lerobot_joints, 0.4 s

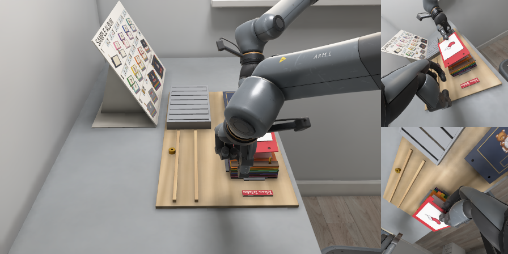R joints 50 63 -67 112 103 -50 128, 500 -37 104, -12 97 -23, 3 -23 -97, 0, tips 17 39 123, 24 55 125, 6 55 124, -13 42 57. L joints 81 78 -99 109 123 -33 -48, 529 199 107, -1 0 -100, -30 95 0, 11, tips 18 -27 108, 26 -65 109, 6 -44 75, -13 -40 67. Torso joints 671. Base. Camera 551 816 582, 10 -84 -53, -99 -11 -1
{"right_j1.pos": 50.5, "right_j2.pos": 62.8, "right_j3.pos": -66.8, "right_j4.pos": 111.5, "right_j5.pos": 102.5, "right_j6.pos": -49.9, "right_j7.pos": 127.9, "right_grip.pos": 0, "right_thumb_x.pos": 16.9, "right_thumb_y.pos": 39.2, "right_thumb_z.pos": 123.2, "right_index_x.pos": 24.2, "right_index_y.pos": 55.1, "right_index_z.pos": 124.6, "right_middle_x.pos": 5.6, "right_middle_y.pos": 54.5, "right_middle_z.pos": 124.5, "right_ring_x.pos": -13.5, "right_ring_y.pos": 41.8, "right_ring_z.pos": 56.7, "left_j1.pos": 81.2, "left_j2.pos": 78.1, "left_j3.pos": -98.9, "left_j4.pos": 109.5, "left_j5.pos": 123.2, "left_j6.pos": -33.2, "left_j7.pos": -48.2, "left_grip.pos": 11, "left_thumb_x.pos": 17.6, "left_thumb_y.pos": -27.2, "left_thumb_z.pos": 107.7, "left_index_x.pos": 25.6, "left_index_y.pos": -65.3, "left_index_z.pos": 109.3, "left_middle_x.pos": 5.6, "left_middle_y.pos": -43.8, "left_middle_z.pos": 74.9, "left_ring_x.pos": -13.1, "left_ring_y.pos": -40.1, "left_ring_z.pos": 66.6, "t1.pos": 670.7, "forward.pos": 0.0, "left.pos": 0.0, "turn_left.pos": 0.0}

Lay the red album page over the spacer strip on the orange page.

{"right_j1.pos": 50.6, "right_j2.pos": 62.4, "right_j3.pos": -67.0, "right_j4.pos": 111.6, "right_j5.pos": 102.0, "right_j6.pos": -49.7, "right_j7.pos": 128.4, "right_grip.pos": 0, "right_thumb_x.pos": 18.9, "right_thumb_y.pos": 56.4, "right_thumb_z.pos": 116.0, "right_index_x.pos": 23.2, "right_index_y.pos": 45.9, "right_index_z.pos": 121.0, "right_middle_x.pos": 5.6, "right_middle_y.pos": 46.1, "right_middle_z.pos": 120.5, "right_ring_x.pos": -13.2, "right_ring_y.pos": 41.1, "right_ring_z.pos": 57.2, "left_j1.pos": 81.2, "left_j2.pos": 78.1, "left_j3.pos": -98.9, "left_j4.pos": 109.4, "left_j5.pos": 123.2, "left_j6.pos": -33.2, "left_j7.pos": -48.2, "left_grip.pos": 12, "left_thumb_x.pos": 17.7, "left_thumb_y.pos": -27.5, "left_thumb_z.pos": 107.7, "left_index_x.pos": 25.2, "left_index_y.pos": -65.4, "left_index_z.pos": 109.2, "left_middle_x.pos": 5.6, "left_middle_y.pos": -43.8, "left_middle_z.pos": 75.0, "left_ring_x.pos": -13.3, "left_ring_y.pos": -40.7, "left_ring_z.pos": 66.2, "t1.pos": 670.7, "forward.pos": 0.0, "left.pos": 0.0, "turn_left.pos": 0.0}
